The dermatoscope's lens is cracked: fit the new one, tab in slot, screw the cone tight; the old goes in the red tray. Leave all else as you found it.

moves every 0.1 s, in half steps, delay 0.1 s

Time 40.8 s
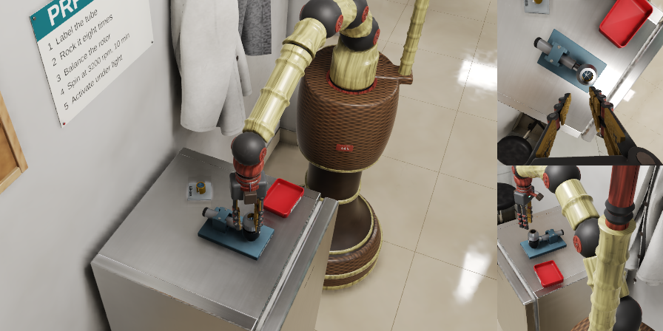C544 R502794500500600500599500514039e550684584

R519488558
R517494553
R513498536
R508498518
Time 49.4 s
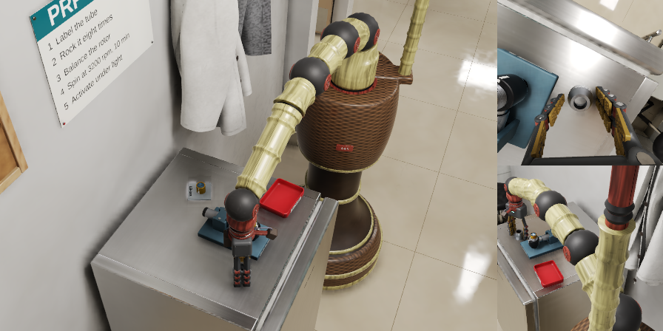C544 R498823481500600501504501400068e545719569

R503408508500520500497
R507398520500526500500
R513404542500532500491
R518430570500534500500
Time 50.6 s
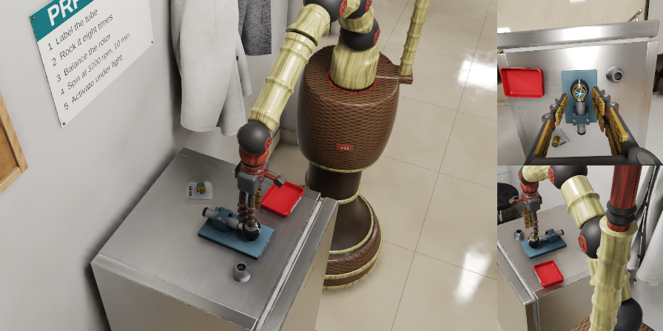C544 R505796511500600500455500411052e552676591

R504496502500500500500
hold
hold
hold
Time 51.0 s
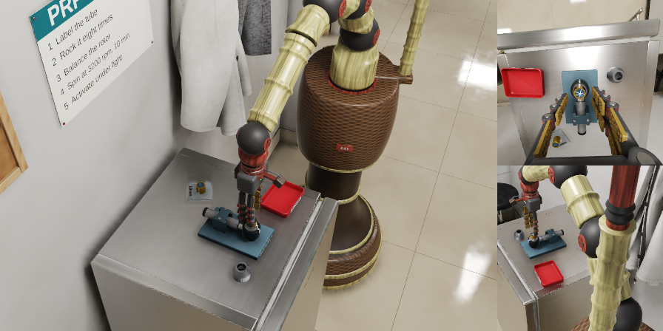C544 R505796510500600500455500411052e552676591

hold
hold
R503512503
R502526505
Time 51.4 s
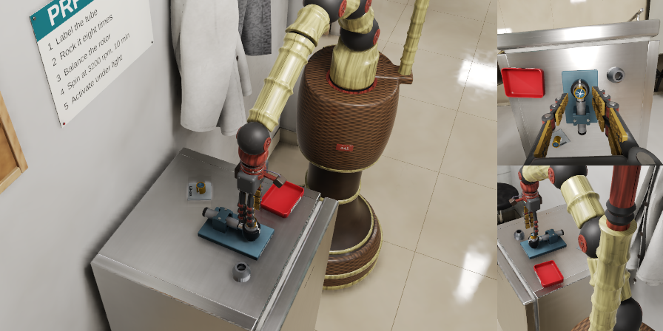C544 R505796510500600500455500411052e552677591

R502532505
R501524503
R502512501
hold
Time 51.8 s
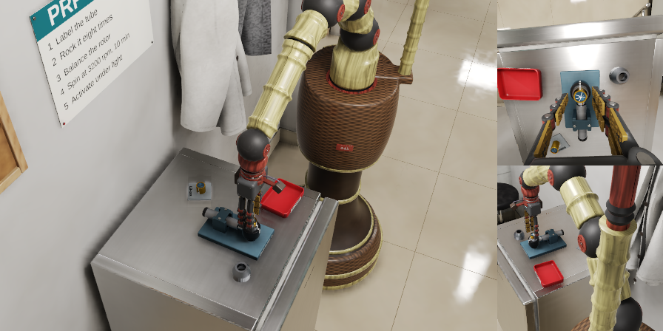C544 R505802511500600500455501411052e551679589

hold
R503496503499500502467
hold
hold
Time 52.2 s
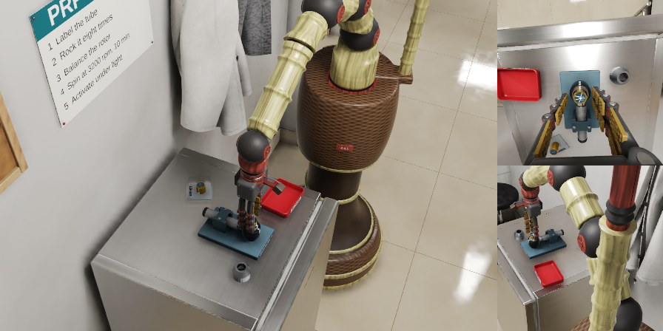C544 R505803511500600500455500411052e551680589

hold
hold
hold
hold
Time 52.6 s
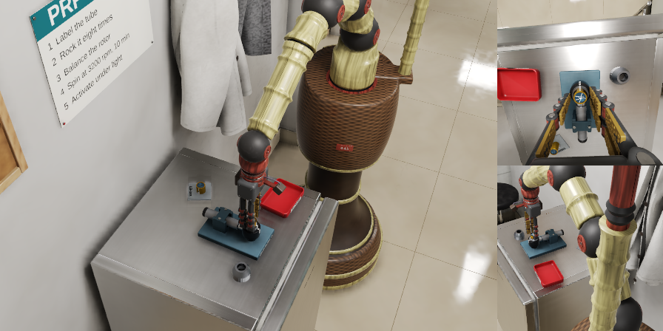C544 R505803511500600500455500411038e551680589

hold
hold
hold
hold
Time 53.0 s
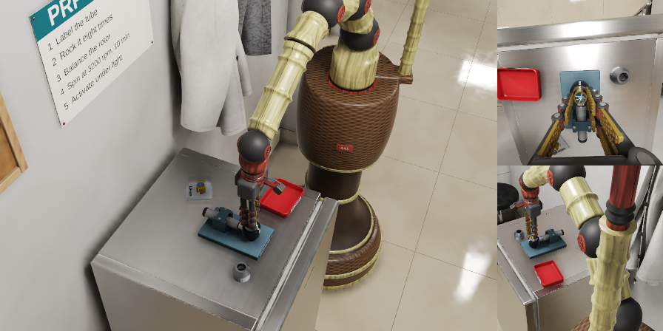C544 R505803511500600500455500411028e551680589

hold
R503482503
R503466503
R506450507500502500500
R512446518500508500500
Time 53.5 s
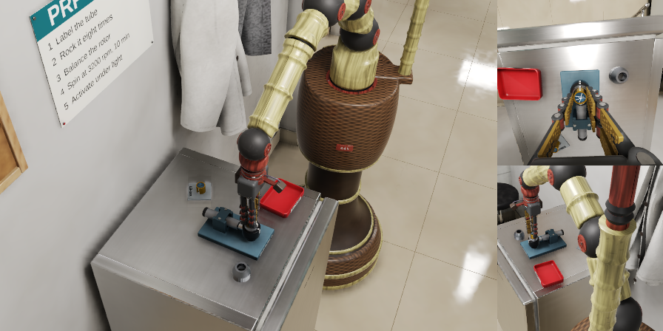C544 R505800511500600500455500411028e552678590

R529464545500520500500
R546488571501532498500
R553502585501536498500
R554504588500538500500
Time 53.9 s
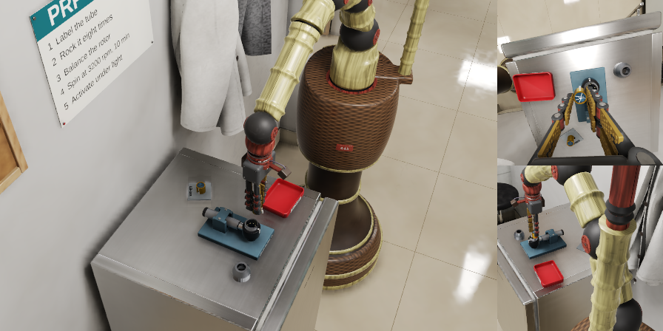C544 R510794519500600500443500418028e556669597

R554506588502538501500
R555506586503538499500
R553512585503540499500
R549524579501542498500
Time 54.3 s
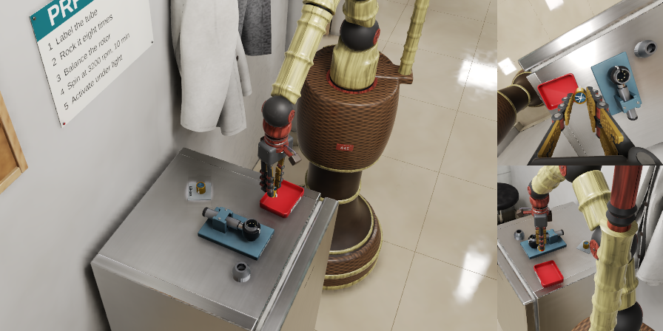C544 R522795538500600499422499437028e563659608

R536542558501540498500
R521554533502534501500
R509550515502522501500
R503534503500514500500
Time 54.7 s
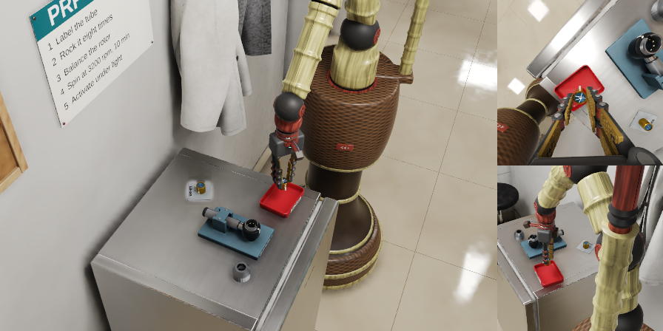C544 R530804550500600500408500462028e565658612

R501514503
hold
hold
hold
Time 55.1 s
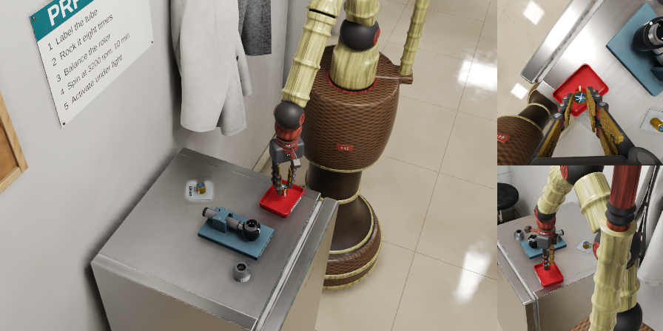C544 R530809550500600500405500468028e564660610

hold
R500498500
R500498500
R498498499
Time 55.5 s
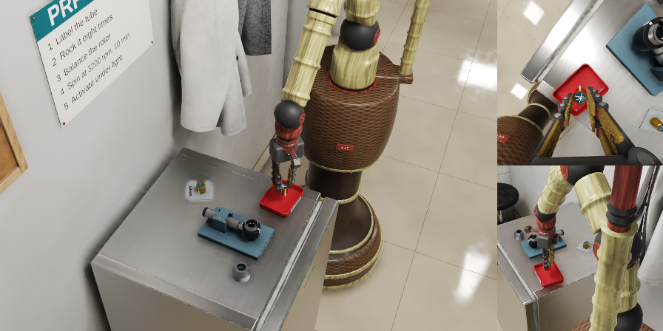C544 R530809550500600500405500468028e564660610

hold
hold
hold
R503512503
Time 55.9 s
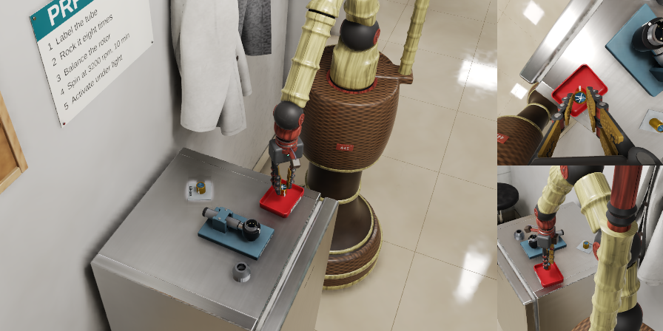C544 R529810550500600500405500468028e563661609

R503530503
R503538503
R502532501
R501526503
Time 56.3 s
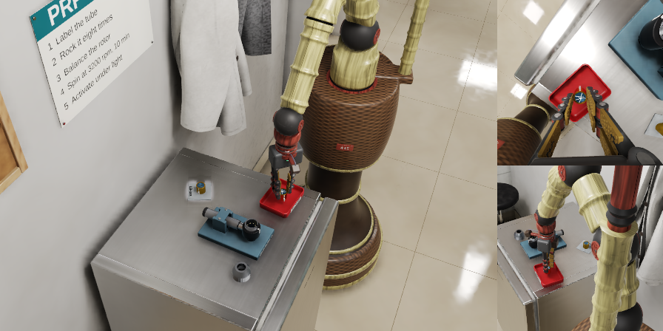C544 R530816550500600500405500468028e562664607

R501518503
hold
hold
hold
